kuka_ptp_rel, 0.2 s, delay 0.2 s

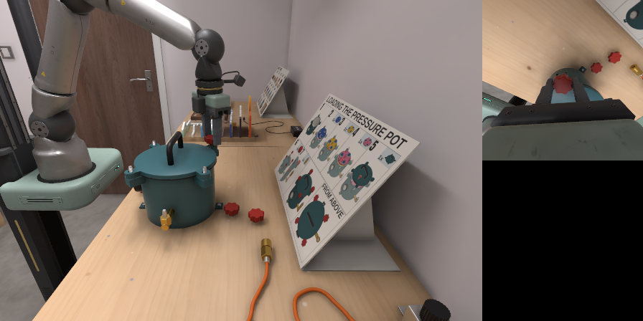R joints 2 21 -12 96 5 64 126, 537 -101 166, 0 0 -100, 63 -78 0, 37. Torso joints 480. Base. Camera 619 -741 396, 0 91 -42, 100 1 1

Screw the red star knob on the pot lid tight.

PTP_REL {A1 0.65, A2 -0.13, A3 0.94, A4 0.17, A5 -0.47, A6 -0.30, A7 -4.42}
GRIP(52.1)
